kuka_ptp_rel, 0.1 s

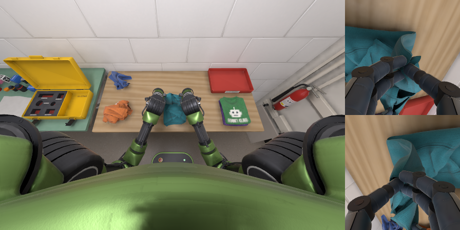R joints -26 -9 127 -27 -60 -143, 506 -69 173, 40 12 -91, -92 12 -38, 0, tips 0 -7 146, 12 4 145, -12 4 148. L joints -27 -8 126 -28 -60 -143, 506 65 172, 40 -12 -91, 92 13 38, 0, tips 0 10 144, 12 -3 146, -12 -2 147. Torso joints 657. Base. Head 0 66. Camera 93 0 839, 40 0 -92, 0 -100 0

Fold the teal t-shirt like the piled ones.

R: PTP_REL {A1 -0.31, A2 -2.71, A3 -0.03, A4 -2.75, A5 3.80, A6 2.93}
R: GRIP(0.4)
L: PTP_REL {A1 -1.46, A2 -2.41, A3 -0.41, A4 -4.14, A5 3.25, A6 4.32}
